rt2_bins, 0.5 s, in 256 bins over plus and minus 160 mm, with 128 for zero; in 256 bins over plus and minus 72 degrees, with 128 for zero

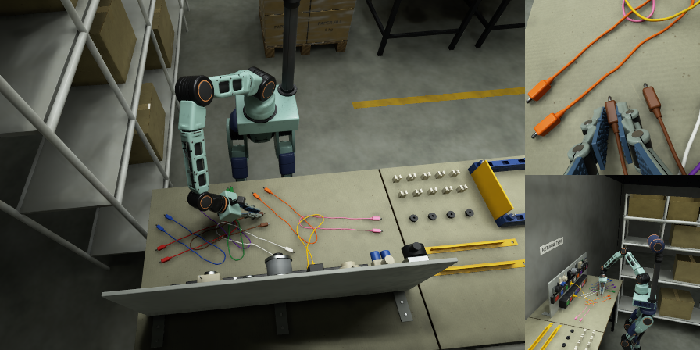R 464 -58 29, -11 64 -76, 98 17 0, 13. Base. Camera 993 -42 1164, -53 2 -85, 9 100 -3

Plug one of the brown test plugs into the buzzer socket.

0 133 125 184 129 128 119 255 128 128 128
